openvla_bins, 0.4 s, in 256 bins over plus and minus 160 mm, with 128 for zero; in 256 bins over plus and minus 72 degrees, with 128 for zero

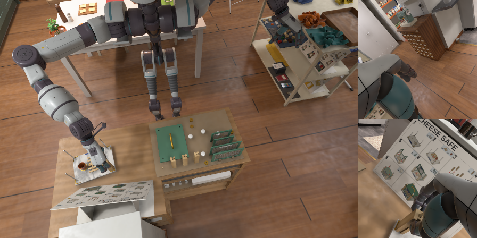R -404 242 1130, 3 51 86, 36 80 -48, 21, tips 21 36 153, 33 78 154, 9 78 154. L 604 -436 1172, 5 51 86, -96 -21 18, 119, tips 22 14 152, 30 -130 154, 6 -130 154. Base. Camera 1210, -4 -52 -86

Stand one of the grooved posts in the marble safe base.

128 123 120 128 128 128 53 128 123 129 128 131 129 128 131 129 128 128 128 128 128 128 255 128 128 128 128 128 128 128 128 128 128 128 128
